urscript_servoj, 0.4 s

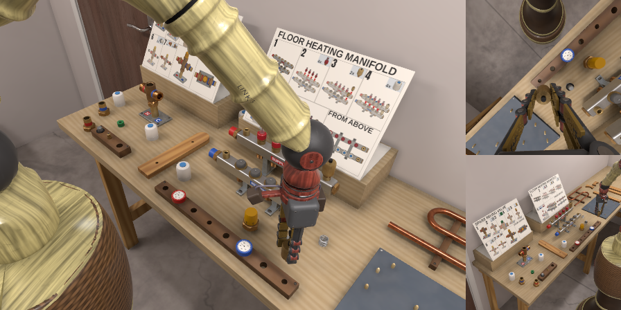R joints 67 15 35 92 0 38 -4, 246 -503 134, 0 -1 -100, 89 46 0, 31. Torso joints 312. Base. Camera -201 -558 760, 70 29 -65, 38 -92 0
servoj([1.1663, 0.2532, 0.6159, 1.6065, -0.0003, 0.6557, -0.0733])
rq_move(195)
set_torso([0.312])
set_base([0.000, 0.000, 0.0000])

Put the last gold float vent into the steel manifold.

servoj([1.0653, 0.2649, 0.5702, 1.5583, 0.0001, 0.7445, -0.8830])
rq_move(254)
set_base([0.000, 0.000, -0.0001])
